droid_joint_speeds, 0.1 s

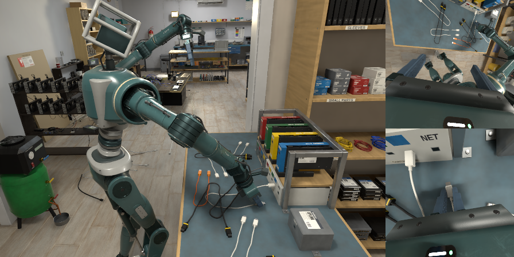R joints 44 90 -87 96 46 -26 64, 377 -569 837, 46 -20 -87, -41 -91 0, 15. L joints 115 19 -75 70 -55 99 -153, 453 10 1330, -9 -43 -90, -59 -71 40, 110. Torso joints 461. Base. Camera -287 -1109 1514, 51 77 -39, 83 -56 -3

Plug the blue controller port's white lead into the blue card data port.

[0.04, 0.12, 0.07, 0.13, 0.15, -0.09, -0.15, 1.00, 0.00, 0.01, 0.00, 0.01, 0.00, 0.00, 0.00, 0.00, 0.000, 0.000, 0.000, 0.00]
